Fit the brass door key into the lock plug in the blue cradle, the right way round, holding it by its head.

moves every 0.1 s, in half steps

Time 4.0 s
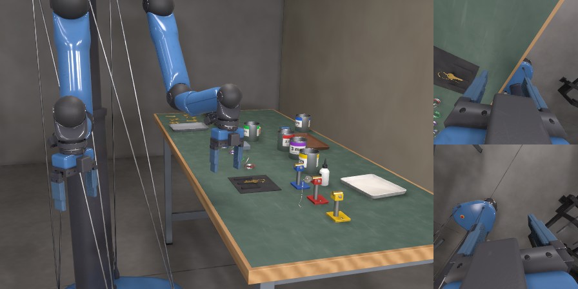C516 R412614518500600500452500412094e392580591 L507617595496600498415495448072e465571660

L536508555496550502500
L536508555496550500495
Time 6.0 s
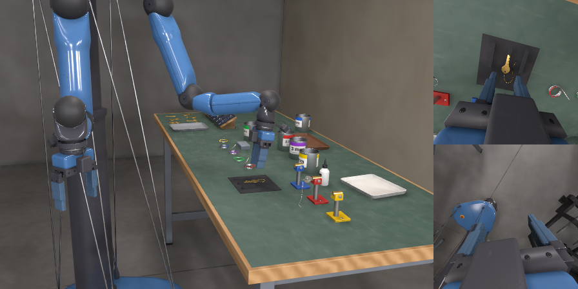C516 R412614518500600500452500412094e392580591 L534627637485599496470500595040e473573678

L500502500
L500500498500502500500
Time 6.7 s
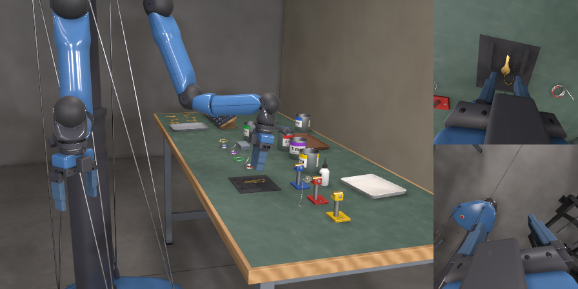C516 R412614518500600500452500412094e392580591 L534629637485599496473500596040e473573678

L498542500500502500500
L498540500
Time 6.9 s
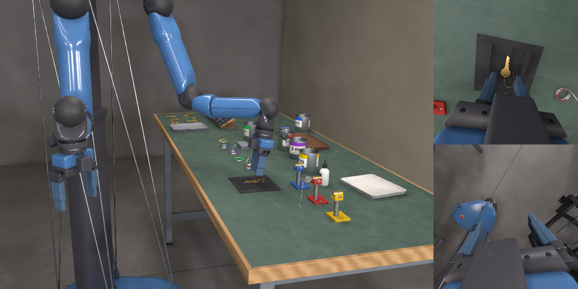C516 R412614518500600500452500412094e392580591 L534635637485599496474500596040e473573678

L500534500
L500526500
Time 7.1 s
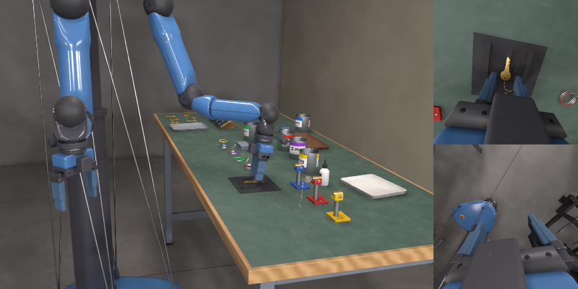C516 R412614518500600500452500412094e392580591 L534639637485599496474500597040e473573678

L500518500
L500510500
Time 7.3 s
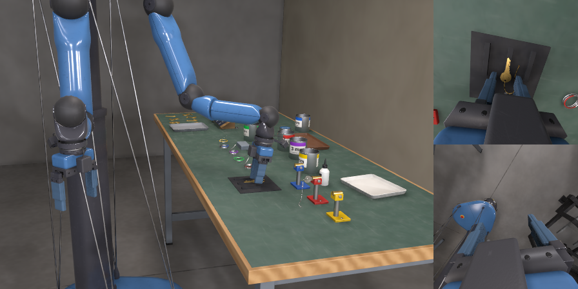C516 R412614518500600500452500412094e392580591 L534641637485599496474500597040e473573678

L500506500
hold
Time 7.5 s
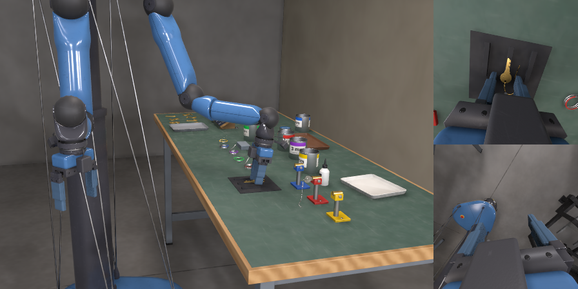C516 R412614518500600500452500412094e392580591 L534642637485599496474500597040e473573678

hold
L500500500500500500460
hold
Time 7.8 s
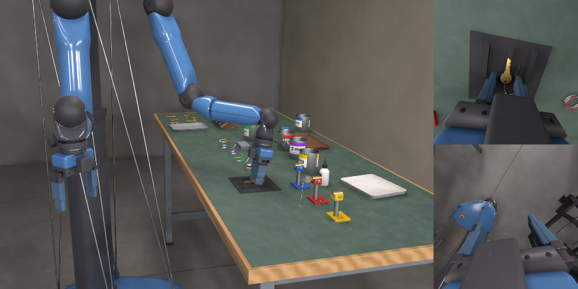C516 R412614518500600500452500412094e392580591 L534642637485599496474500597040e473573678

hold
hold
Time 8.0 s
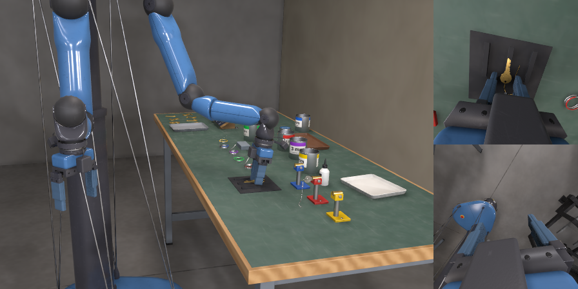C516 R412614518500600500452500412094e392580591 L534642637485599496474500597030e473573678

hold
hold
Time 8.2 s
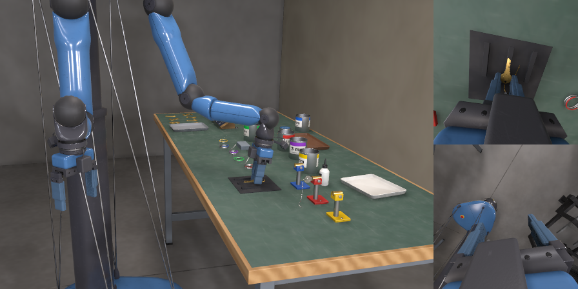C516 R412614518500600500452500412094e392580591 L534642637485599496474500597022e473573678

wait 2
L500498500
L500488500
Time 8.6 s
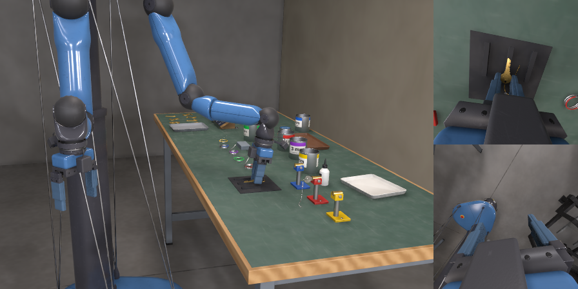C516 R412614518500600500452500412094e392580591 L534642637485599496474500597022e473573678

L500476500
L500464502
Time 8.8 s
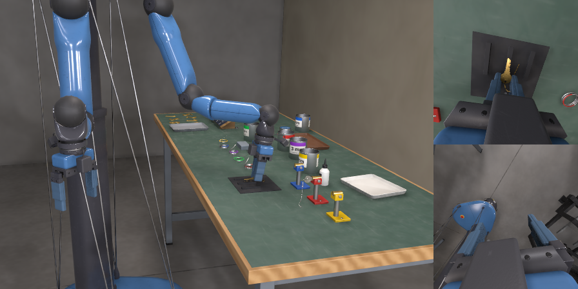C516 R412614518500600500452500412094e392580591 L534639637485599496474500597022e473573678

L500454502
L498454500
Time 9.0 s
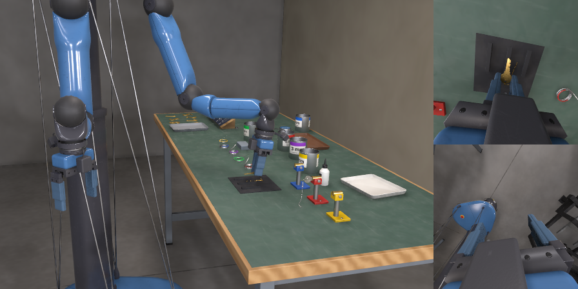C516 R412614518500600500452500412094e392580591 L534633637485599496474500597022e473574678

L498464500
L500480500
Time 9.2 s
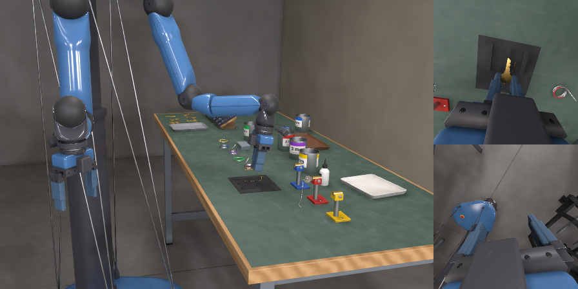C516 R412614518500600500452500412094e392580591 L534630637485599496474500597022e472574678

hold
hold
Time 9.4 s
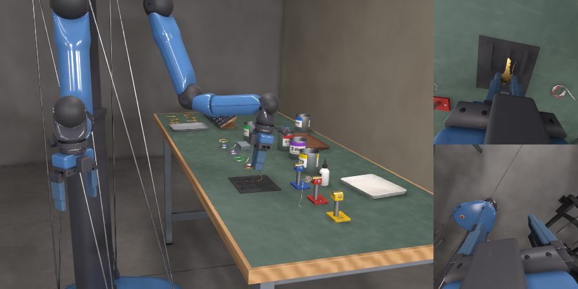C516 R412614518500600500452500412094e392580591 L534630637485599496474500597022e473574678

hold
L500492498496494504500
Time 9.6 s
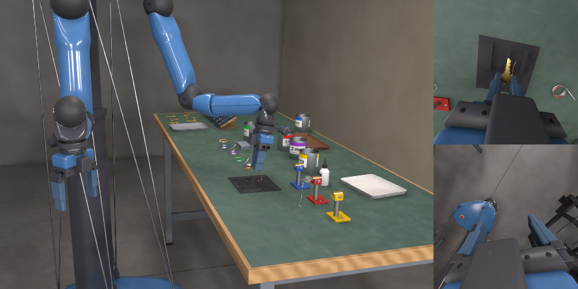C516 R412614518500600500452500412094e392580591 L534630637484599495473500596022e473573678

L498484496491486507500
L498476494487478511500
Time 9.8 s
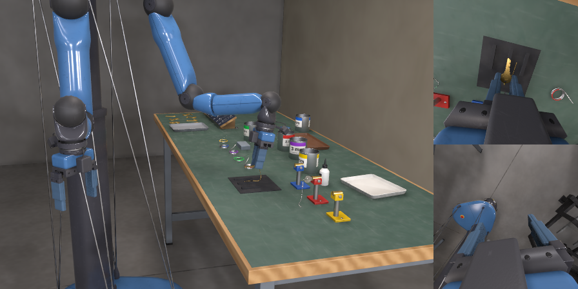C516 R412614518500600500452500412094e392580591 L534628637482598490467503594022e473573679

L499472492485472515500
L499466490483466519500
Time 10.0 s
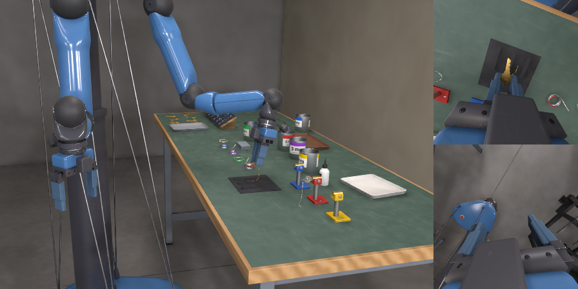C516 R412614518500600500452500412094e392580591 L534624636477596482456507589022e474573680

L497462488480460523500
L497462488478458526500
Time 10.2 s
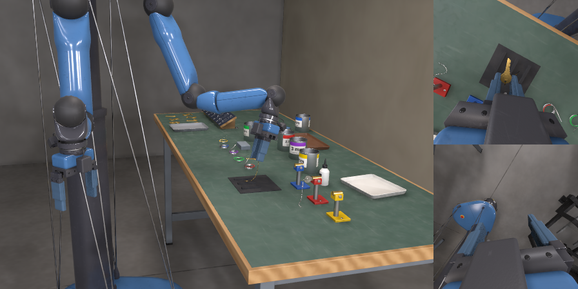C516 R412614518500600500452500412094e392580591 L533620634473592471441509581022e475573681

L497464488478460528500
L497468488480460529500
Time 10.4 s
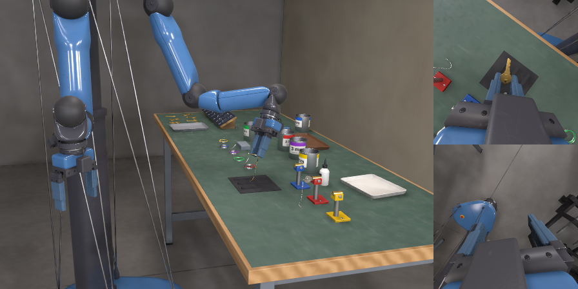C516 R412614518500600500452500412094e392580591 L533617633469587462432508573022e476573683

L497470488480460531500
L497472488482462533500
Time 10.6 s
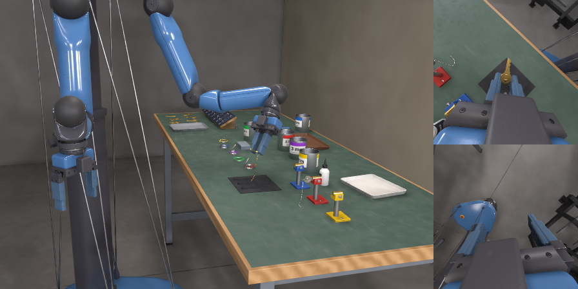C516 R412614518500600500452500412094e392580591 L533613632466578448418503558022e476573685

L499474488481464535500
L499478490481464535500
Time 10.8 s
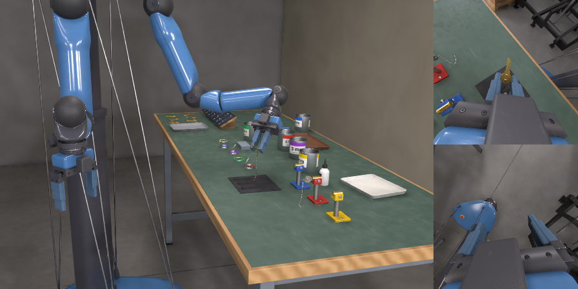C516 R412614518500600500452500412094e392580591 L533610630464570438411496546022e477573686

L499482490483464535500
L501484488483464537500
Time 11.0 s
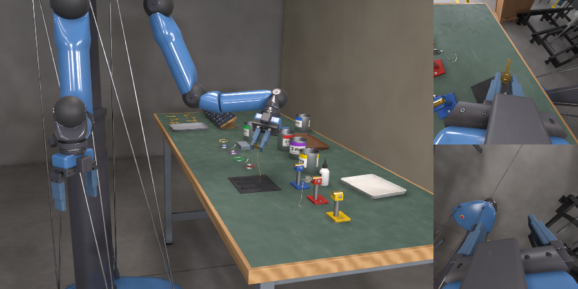C516 R412614518500600500452500412094e392580591 L533608629465560429407486534022e476574688

L503488488483464537500
L503494490485466537500
